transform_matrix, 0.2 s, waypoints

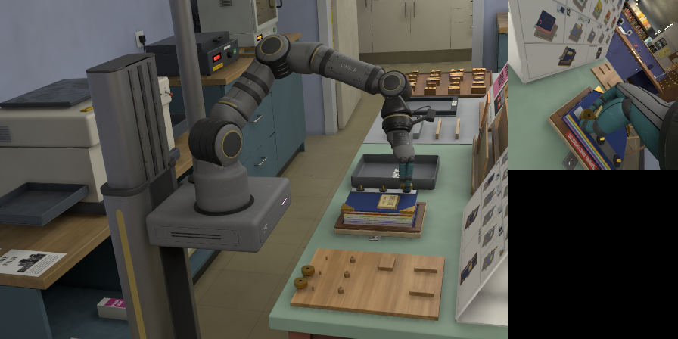R 497 -6 71, 0 1 -100, 18 -98 -1, 9, tips 14 23 104, 13 54 105, 5 37 55. Base. Camera 636 -1274 588, -34 88 -34, 94 32 -10
matrix: 0.984 0.177 -0.001 0.497 0.177 -0.984 0.007 -0.006 0.001 -0.007 -1.000 0.071; gripper: 0.009; thumb: 0.014 0.023 0.104; index: 0.013 0.054 0.105; middle: 0.005 0.037 0.055
base: 0.000 0.000 0.000

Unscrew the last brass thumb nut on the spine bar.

matrix: 0.679 0.734 0.001 0.496 0.734 -0.679 -0.003 -0.005 -0.001 0.003 -1.000 0.072; gripper: 0.000; thumb: 0.014 0.036 0.101; index: 0.015 0.040 0.100; middle: 0.005 0.037 0.054
